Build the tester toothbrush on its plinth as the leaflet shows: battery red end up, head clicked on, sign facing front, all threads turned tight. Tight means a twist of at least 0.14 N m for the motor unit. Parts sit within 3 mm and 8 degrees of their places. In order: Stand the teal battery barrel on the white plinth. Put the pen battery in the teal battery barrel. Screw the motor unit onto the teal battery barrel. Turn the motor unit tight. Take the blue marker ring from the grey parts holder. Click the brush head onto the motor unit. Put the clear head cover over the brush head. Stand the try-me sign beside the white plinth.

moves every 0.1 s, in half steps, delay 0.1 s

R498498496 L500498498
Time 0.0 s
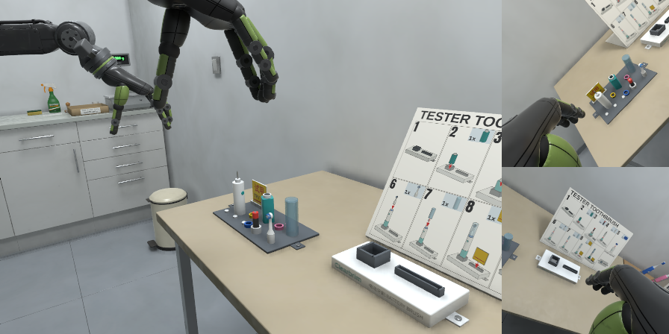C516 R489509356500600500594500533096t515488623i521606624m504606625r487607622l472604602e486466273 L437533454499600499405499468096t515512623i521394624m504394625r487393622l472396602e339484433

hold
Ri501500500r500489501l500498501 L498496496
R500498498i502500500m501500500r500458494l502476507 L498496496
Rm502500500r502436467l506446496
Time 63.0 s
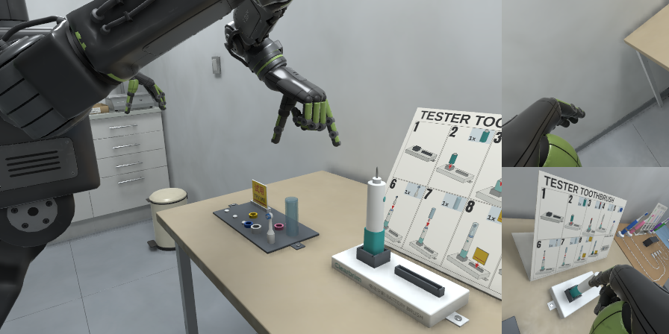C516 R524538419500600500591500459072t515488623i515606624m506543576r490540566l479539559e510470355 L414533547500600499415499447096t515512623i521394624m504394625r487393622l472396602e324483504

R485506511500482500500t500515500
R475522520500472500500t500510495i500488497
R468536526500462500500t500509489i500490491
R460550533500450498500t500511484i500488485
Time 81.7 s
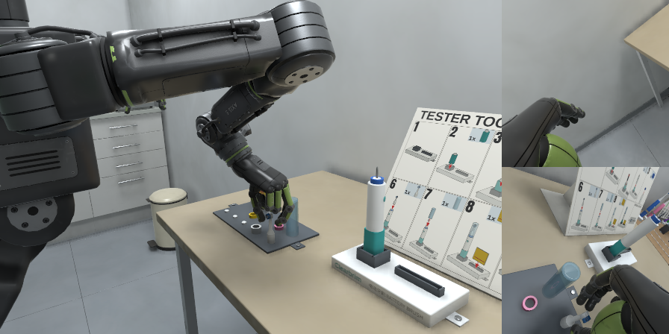C516 R506581426500600500592500462024t515527625i524566625m506566625r490540566l479539560e516495377 L414533547500600499415499447096t515512623i521394624m504394625r487393622l472396602e324483504

R500534496
R498526498
R498516498
hold
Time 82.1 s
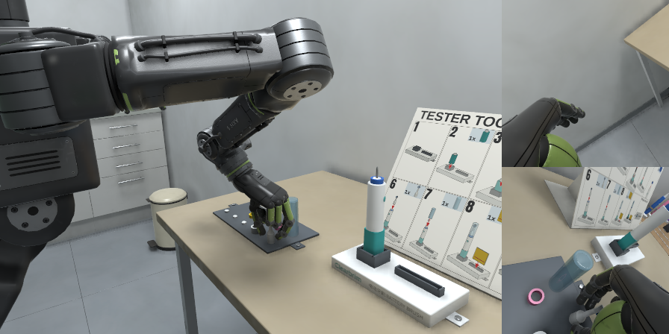C516 R506588426499600500592500462024t515527625i524566625m506566625r490540566l479539560e516501378 L414533547500600499415499447096t515512623i521394624m504394625r487393622l472396602e324483504

hold
hold
R500498498500498500500t500506500i500496500m500495500
hold
Ri500496500m500495500
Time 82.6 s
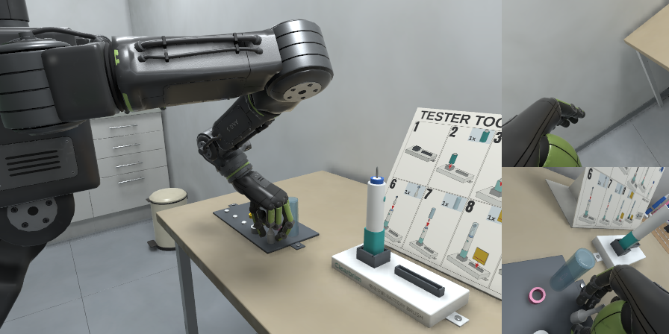C516 R506588426500600500593500463019t515530625i524564625m506564625r490540566l479539560e516501379 L414533547500600499415499447096t515512623i521394624m504394625r487393622l472396602e324483504

Rt500505500i500495500m500495500
Rt500505500m500495500
Rt500500499i500495500m500495500
Rt500499499i500495500m500499500
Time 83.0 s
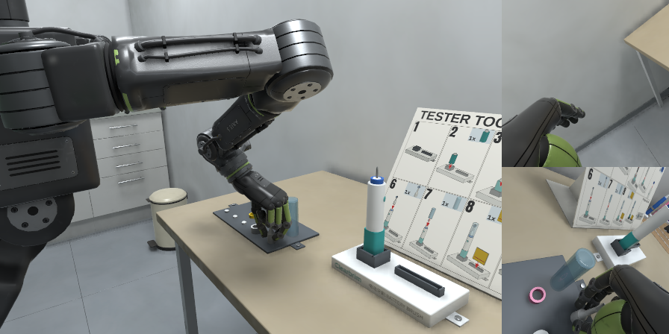C516 R506588426500600500593500463010t515534625i524559625m506559626r490540566l479539560e516501379 L414533547500600499415499447096t515512623i521394624m504394625r487393622l472396602e324483504

Ri500495500m500500499
Rt500501500i500498500m500499499
R500496496t501507499i499499499m500496499r500500499l500500499
R500486496t501511497i499498498m500495498r500500497l500500497
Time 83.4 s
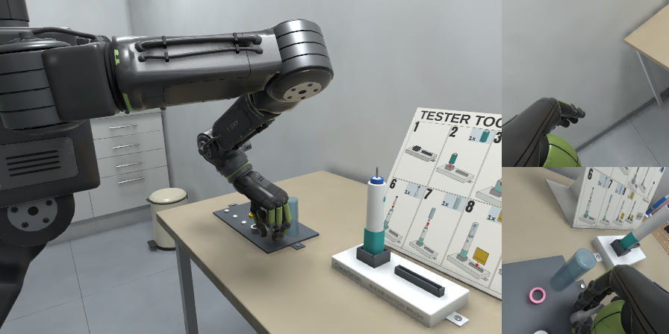C516 R506588426500600500593500463010t515531625i524556626m506558625r490540566l479539560e516501379 L414533547500600499415499447096t515512623i521394624m504394625r487393622l472396602e324483504

R502472496t501508498i499498499m500496499l501500497
R507456491t501508498i499496499r500500497
R519446485t501509498m500495498r500500497l501501498
R536438475t501509497i499495498l501500498
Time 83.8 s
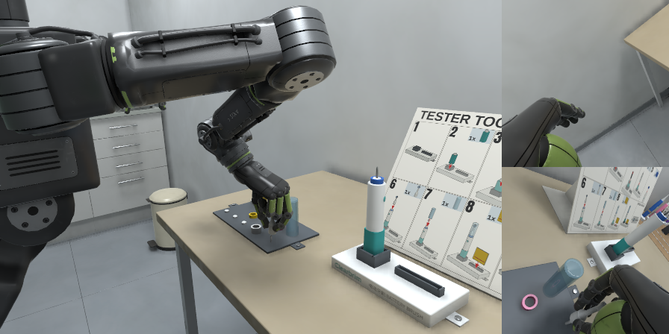C516 R508581425500600500593500463008t515534624i523557626m506557626r490540563l479539557e516497376 L414533547500600499415499447096t515512623i521394624m504394625r487393622l472396602e324483504

R548432464r500500497l500500498
R553430460r500500497l500500498e497450430
R553430460l500500498e493454430
R553430460r500501497l500501498e489462431
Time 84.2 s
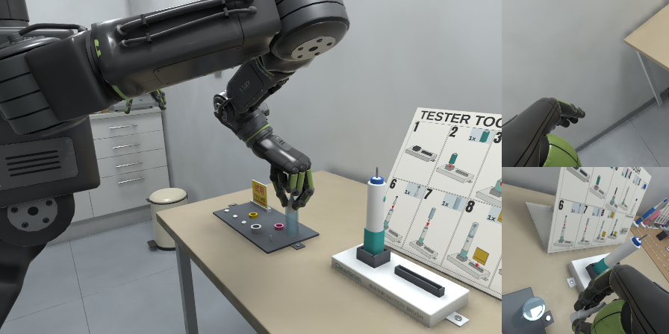C516 R519567417500600500593500463007t515534624i523556625m507557625r490540560l479540554e516487362 L414533547500600499415499447096t515512623i521394624m504394625r487393622l472396602e324483504

R553432460
R555432460
R557432460r499501499l500501499
R557434460
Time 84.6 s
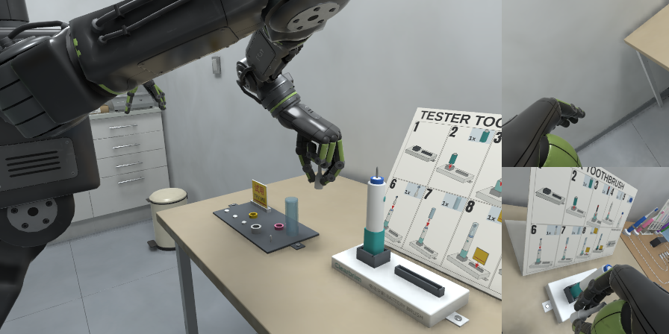C516 R531552409500600499593500463007t515534624i523556625m507557625r490541557l479541552e513480347 L414533547500600499415499447096t515512623i521394624m504394625r487393622l472396602e324483504

R557436458
R555444460r500501499l500501499
R553452462
R546468467
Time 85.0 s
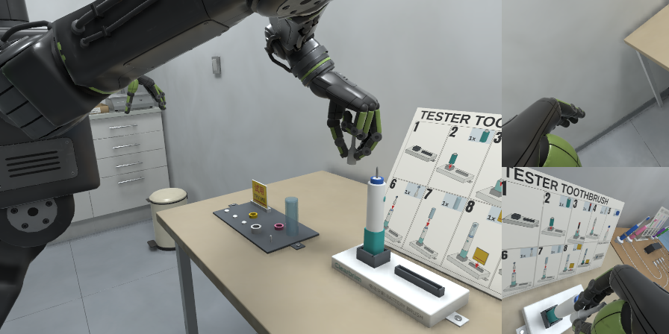C516 R544539400500600499593500463007t515534624i523556625m507557625r490542556l478542551e510478336 L414533547500600499415499447096t515512623i521394624m504394625r487393622l472396602e324483504

R538484471
R525502480e497502488
R511514491e500500496
R504510496m499494497r500501500
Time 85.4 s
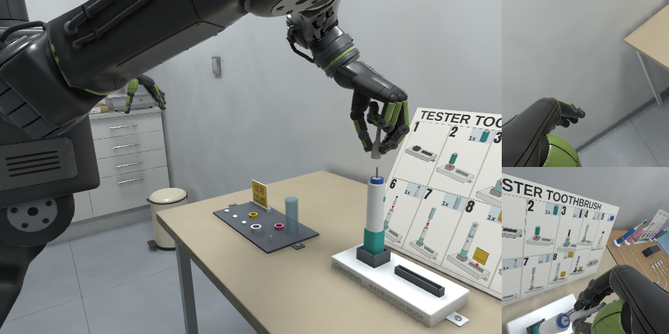C516 R551537395500600499593500463007t515534624i523556625m507557625r490542556l478542551e508478331 L414532547500600499415499447096t515512623i521394624m504394625r487393622l472396602e324483504

hold
hold
R498500498
R498502498498508498500
